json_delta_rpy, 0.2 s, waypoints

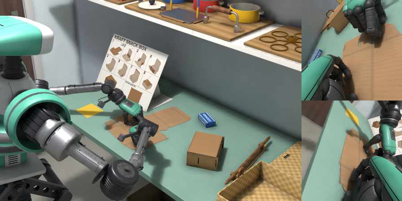R 472 -102 1, 14 12 -98, 18 97 14, 13, tips 18 26 108, 17 65 108, 6 44 75, -10 40 67, -22 39 60. L 548 29 0, 16 -6 -98, -46 88 -13, 20, tips 14 -22 106, 17 -71 107, 6 -43 74, -10 -40 66, -21 -39 60. Base. Camera -253 -1245 984, 50 72 -49, 82 -57 0

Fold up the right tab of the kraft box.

{"right": {"position": {"x": 3.3, "y": 8.8, "z": -5.1}, "rotation": {"roll": 4.1, "pitch": -1.0, "yaw": 0.0}, "grip": 0.00, "thumb": {"thumb_x": 0.5, "thumb_y": 11.5, "thumb_z": -5.4}, "index": {"index_x": -0.2, "index_y": -0.4, "index_z": -0.3}, "middle": {"middle_x": 0.0, "middle_y": 0.0, "middle_z": 0.1}, "ring": {"ring_x": 0.0, "ring_y": 0.0, "ring_z": 0.1}, "little": {"little_x": 0.2, "little_y": 0.0, "little_z": 0.1}}, "left": {"position": {"x": -1.3, "y": -1.6, "z": -16.1}, "rotation": {"roll": -0.7, "pitch": 0.3, "yaw": 0.0}, "grip": 0.23, "thumb": {"thumb_x": 4.5, "thumb_y": 1.5, "thumb_z": 3.8}, "index": {"index_x": 0.0, "index_y": -0.1, "index_z": 0.0}, "middle": {"middle_x": 0.0, "middle_y": 0.0, "middle_z": -0.8}, "ring": {"ring_x": 0.0, "ring_y": -0.1, "ring_z": 0.0}, "little": {"little_x": 0.2, "little_y": 0.1, "little_z": 0.1}}, "base": {"forward": 0.0, "left": 0.1, "turn_left": 0.0}}
